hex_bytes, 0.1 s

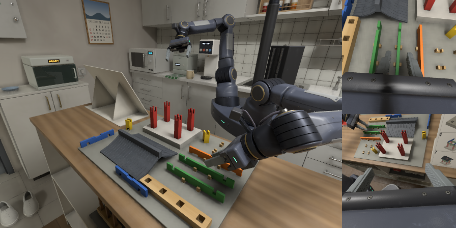R 35 67 974, -17 66 -74, -91 19 38, 110. L 125 312 406, -55 68 48, 66 0 75, 32. Base. Camera 1269, 0 38 92, 100 -1 0

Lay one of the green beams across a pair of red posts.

8008008008008008000007E2801893800800800B53800800800
